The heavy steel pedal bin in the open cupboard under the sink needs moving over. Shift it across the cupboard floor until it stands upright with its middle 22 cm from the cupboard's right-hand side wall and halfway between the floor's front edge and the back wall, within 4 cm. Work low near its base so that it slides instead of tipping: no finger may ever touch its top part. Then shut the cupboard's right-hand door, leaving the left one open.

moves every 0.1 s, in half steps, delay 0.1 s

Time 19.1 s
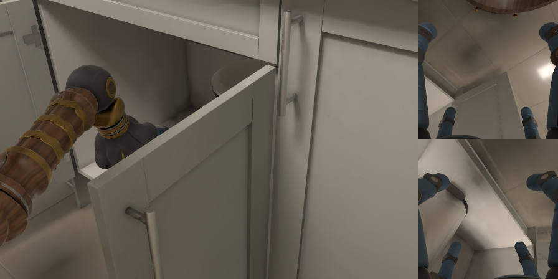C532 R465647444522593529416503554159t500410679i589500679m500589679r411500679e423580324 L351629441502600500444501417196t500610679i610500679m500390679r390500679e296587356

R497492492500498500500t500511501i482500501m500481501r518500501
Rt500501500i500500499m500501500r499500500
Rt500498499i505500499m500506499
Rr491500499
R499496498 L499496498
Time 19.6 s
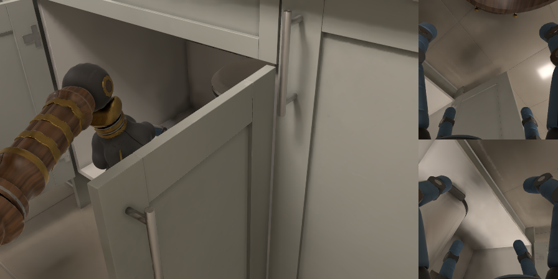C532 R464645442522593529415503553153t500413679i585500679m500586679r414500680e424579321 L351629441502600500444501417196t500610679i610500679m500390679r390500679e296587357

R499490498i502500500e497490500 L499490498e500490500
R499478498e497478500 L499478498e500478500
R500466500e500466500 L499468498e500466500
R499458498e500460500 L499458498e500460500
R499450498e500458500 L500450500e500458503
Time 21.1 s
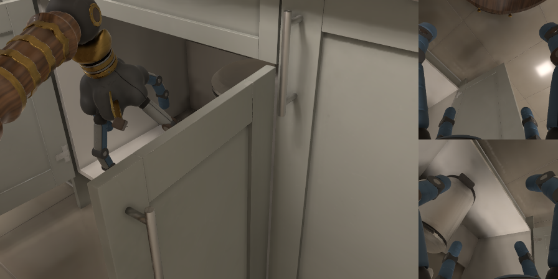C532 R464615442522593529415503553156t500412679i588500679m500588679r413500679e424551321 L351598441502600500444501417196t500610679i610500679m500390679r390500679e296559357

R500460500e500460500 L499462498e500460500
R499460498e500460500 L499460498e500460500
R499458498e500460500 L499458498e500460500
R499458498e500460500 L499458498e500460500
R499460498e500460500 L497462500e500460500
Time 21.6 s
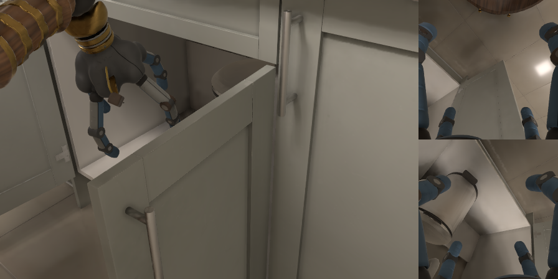C532 R464604442522593529415503553156t500412679i588500679m500588679r413500679e424540321 L351587441502600500444501417196t500610679i610500679m500390679r390500679e296548357

R499468498e498460501 L497468500e499460498
R499478498e498468501 L499478498e498468497
Re500486500
R499496498
hold
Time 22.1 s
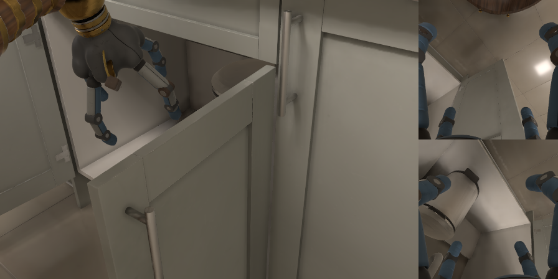C532 R464598442522593529415503553156t500412679i588500679m500588679r413500679e423531321 L351582441502600500444501417196t500610679i610500679m500390679r390500679e296539356

hold
hold
R504490492i499500500m500499500
R510480483499500498500t500503500i498500500m500497500r502500500
R522464469t500504500i495500500m500495500r505500500
R531452457499502498500t500511501i485500501m500485501r515500501
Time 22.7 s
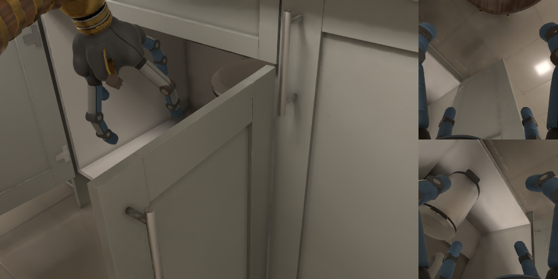C532 R466596440522593529415504553154t500413679i587500679m500587679r413500679e424531319 L351582441502600500444501417196t500610679i610500679m500390679r390500679e296540356

R539442446496502498500t500503500i496500500m500497500r503500500
R545434439496500498500t500504500i492500500m500491500r508500500
R547430435496500498500t500514499i479500498m500478498r522500498
R547430435496500498500t500499500i498500500m500498500r502500500
R547432435495500496500t500499500i504500500r496500500
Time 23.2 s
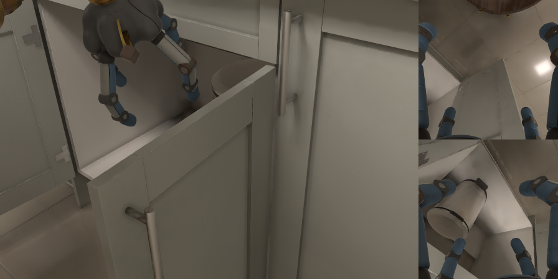C532 R477580426524594526416506553128t500424679i572500679m500571679r428500679e424526310 L351582441502600500444501417196t500610679i610500679m500390679r390500679e296540357

R548432437t500499500i504500500m500505500r495500500
R547436435496502498500i499500500
R548442434496502498500t500501500m500498500
R552456432496500498500t500505500i498500500m500498500r503500500
R554474428496500498500t500506499i491500499m500491499r509500499
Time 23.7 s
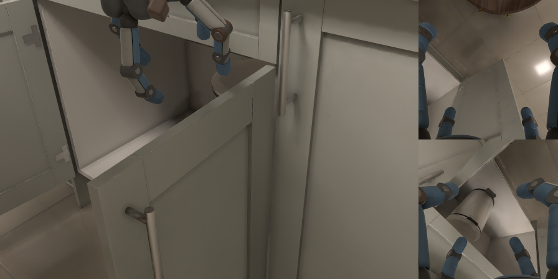C532 R490563408526594523416510554126t500426679i571500679m500571679r428500679e425522302 L351582441502600500444501417196t500610679i610500679m500390679r390500679e296540357

R557494423t500501500i498500500m500498500r502500500
R560508420t500504500i495500500m500495500r505500500e488476467
R562516419499502498500t500505500i497500500m500497500e487478470
R560518420t500505500i495500500m500495500r505500500e491478472
R554524425500500500500t500505500i496500500m500496500r504500500e494478475
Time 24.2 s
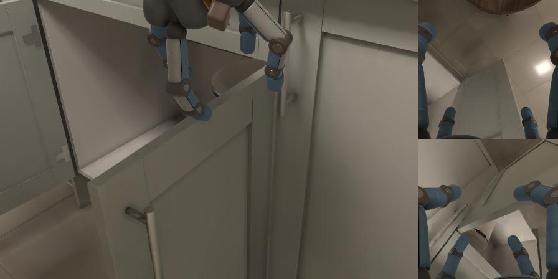C532 R507562387526594521416511554113t500433679i565500679m500565679r435500679e424515293 L351582441502600500444501417196t500610679i610500679m500390679r390500679e296540357

R543532433501500502500t500505500i496500500m500496500r504500500e493482478
R528544447504498505500t500505500e490486483
R513556458508496507500t500507499i488500498m500489498r512500498e486490488
R502566469512496509500t500501500i499500500m500499500r501500500
R492570476513496510500
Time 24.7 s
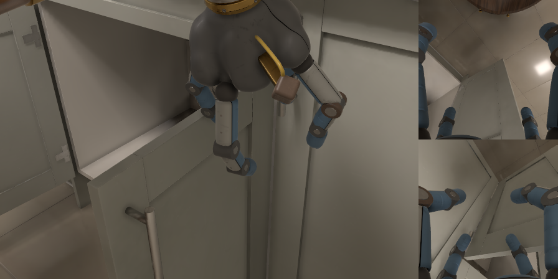C532 R517573370522595524415506552098t500441679i558500678m500559678r442500678e421511288 L351582441502600500444501417196t500610679i610500679m500390679r390500679e296540356

R491572477513494510500
R491572477513494510500
R491572477513494510500e496506505
R492572479513494510500
R493564480512496509500
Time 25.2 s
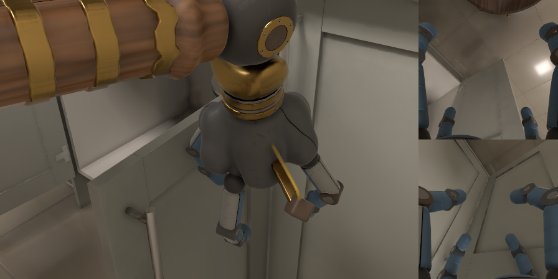C532 R515594365510592537412490547100t500440679i559500679m500559678r441500679e420510287 L351582441502600500444501417196t500610679i610500679m500390679r390500679e296540356

R494554482510496507500
R495538486506498505500
R497522492504498502500
R498508497
hold
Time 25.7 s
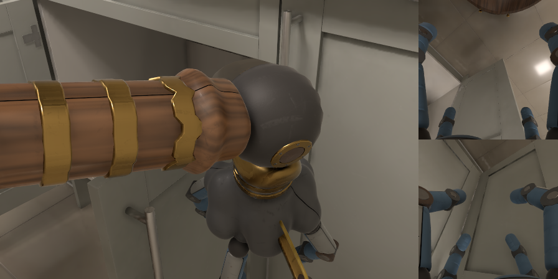C532 R514607361502589545412481543100t500440679i559500679m500559678r440500679e421512289 L351582441502600500444501417196t500610679i610500679m500390679r390500679e296540357

hold
R495500504
R489500508
R481498514
R473498517
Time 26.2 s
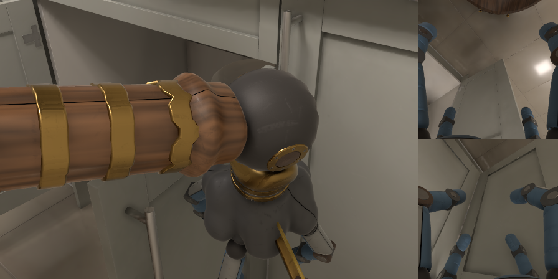C532 R513607362502589545411481543100t500440679i559500679m500559678r440500679e421512289 L351582441502600500444501417196t500610679i610500679m500390679r390500679e296540357

R463498525
R455498531
R446498535
R441498539m500502501
R438500541e474492492
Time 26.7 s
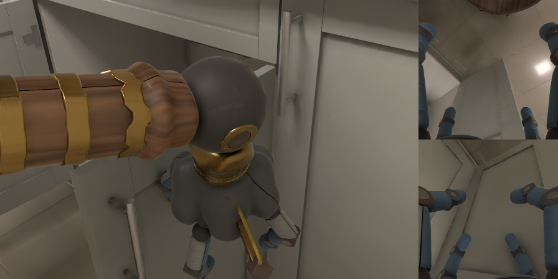C532 R502607369503589545412481543099t500440679i559500679m500558678r440500679e414512289 L351582441502600500444501417196t500610679i610500679m500390679r390500679e296540357

R436500545e490484483
R437498549e500484483
R440498557e498494494
R443498565e496504505
R444498569m500501499e503510510
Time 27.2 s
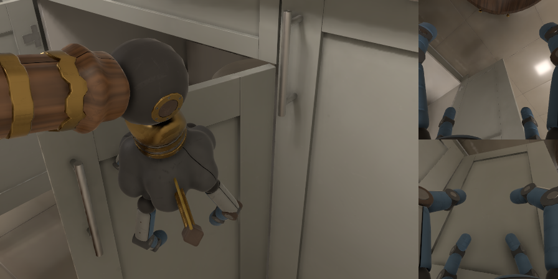C532 R485607382503590545412482543100t500440679i559500679m500560679r440500679e410510286 L351582441502600500444501417196t500610679i610500679m500390679r390500679e296540357

R449498573e506514515
R454498576e511518522
R461498579
R467498579r499503500
R475498581r499501500
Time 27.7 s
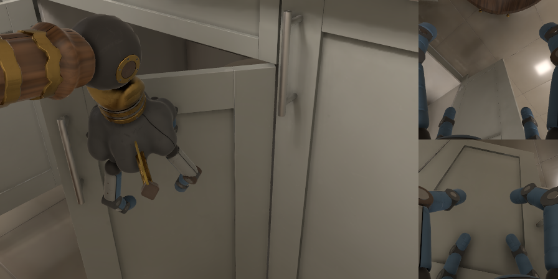C532 R473607401503589545412481543101t500440679i559500679m500560678r441498679e411514292 L351582441502600500444501417196t500610679i610500679m500390679r390500679e296540357

R481498579m500499500
R489498576
R492498570
R498498564e506532555
R503498558
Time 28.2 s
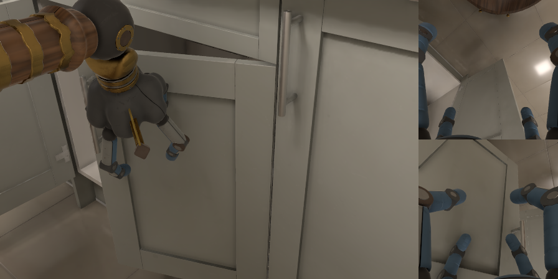C532 R468607424502589545412481543101t500440679i559500679m500560678r440500679e414524305 L351582441502600500444501417196t500610679i610500679m500390679r390500679e296540357

R505498551500500500500
R506498545
R507498540
R508496534
R507498527
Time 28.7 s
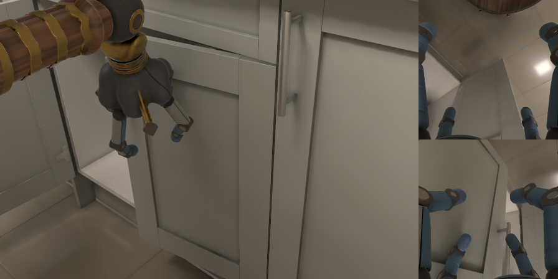C532 R470607439502589545412481542100t500440679i559500679m500560678r440500679e416530318 L351582441502600500444501417196t500610679i610500679m500390679r390500679e296540357

R507498522
R506496518
R505498514
R503498508
R501498504
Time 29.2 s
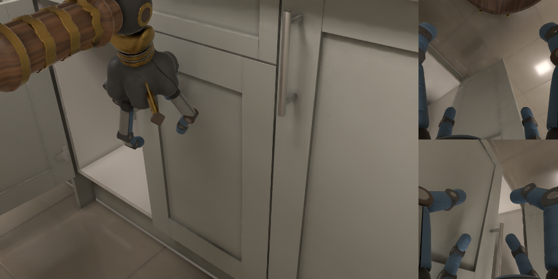C532 R472607445502590545412481543100t500440679i559500679m500560678r440500679e417533325 L351582441502600500444501417196t500610679i610500679m500390679r390500679e296540356

R500498503
hold
hold
hold
R494496492i501500500m500501500
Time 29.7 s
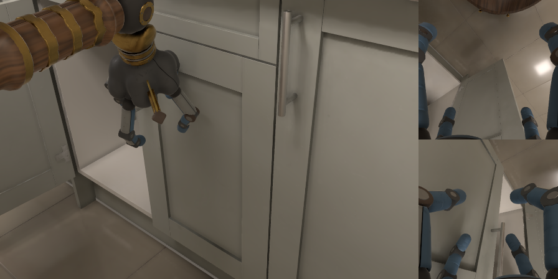C532 R472607446502589545412481543100t500440679i559500679m500560678r440500679e417533326 L351582441502600500444501417196t500610679i610500679m500390679r390500679e296540356

R488494484t500497500i504500500m500503500r497500500
R478494474
R469492465
R461488457t500495500i505500500m500505500r495500500
R456486451t500497500i503500500m500503500r497500500
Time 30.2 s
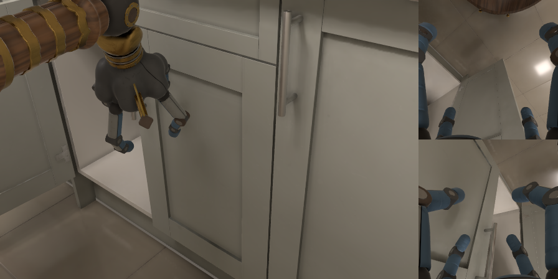C532 R467606440502590544412481543106t500437679i563500679m500562678r437500679e416531319 L351582441502600500444501417196t500610679i610500679m500390679r390500679e296540356

R453488447t500493500i507500500m500507500r493500500
R455490449t500498500i503500500m500503500r497500500e477470445
R459490455t500494500i507500500m500507500r493500500e480472453
R464490462t500498500i503500500m500503500r497500500e498470454
R474492472t500495500i505500500m500505500r495500500e507476465
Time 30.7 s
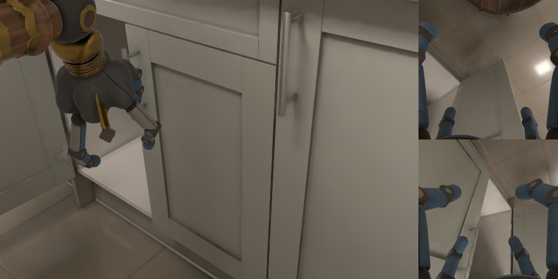C532 R455603427503589545412481543121t500430679i570500679m500570678r430500679e411523303 L351582441502600500444501417196t500610679i610500679m500390679r390500679e296540357

R486496481t500497500
Ri502500500
hold
hold
R499498498
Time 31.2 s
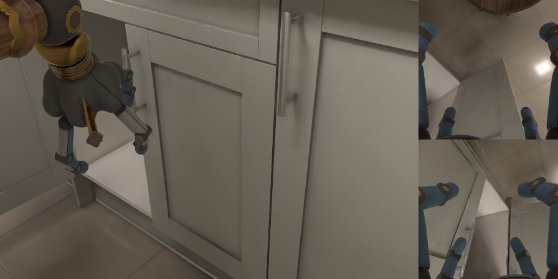C532 R452602423502589545412481543127t500426679i573500679m500573678r427500679e411519298 L351582441502600500444501417196t500610679i610500679m500390679r390500679e296540357

hold
hold
hold
hold
hold
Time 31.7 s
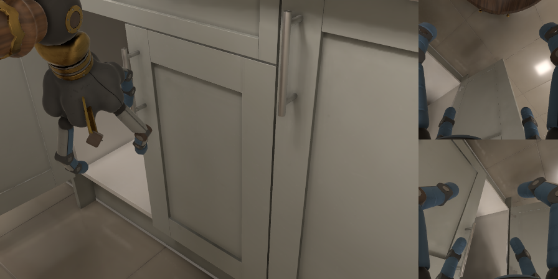C532 R452602423502589545412481543127t500426679i573500679m500573678r427500679e411519298 L351582441502600500444501417196t500610679i610500679m500390679r390500679e296540357

hold
hold
hold
hold
hold
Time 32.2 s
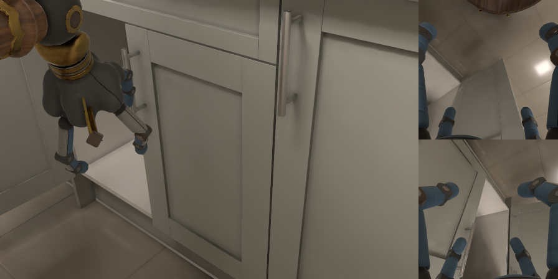C532 R452602423502589545412481543127t500426679i573500679m500573678r427500679e411519298 L351582441502600500444501417196t500610679i610500679m500390679r390500679e296540357

done
